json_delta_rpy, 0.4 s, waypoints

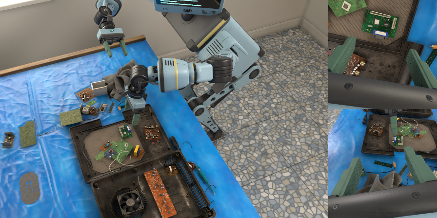R 601 117 202, 0 93 -37, 95 12 29, 66. L 646 390 94, 23 0 -97, 0 -100 0, 80. Camera 898 1287 1188, -27 -60 -75, -92 40 1

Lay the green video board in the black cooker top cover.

{"right": {"position": {"x": 0.0, "y": -0.1, "z": 0.0}, "rotation": {"roll": -0.1, "pitch": 0.0, "yaw": 0.0}}, "left": {"position": {"x": -18.8, "y": -4.6, "z": 18.9}, "rotation": {"roll": 0.0, "pitch": 0.2, "yaw": 0.0}}}
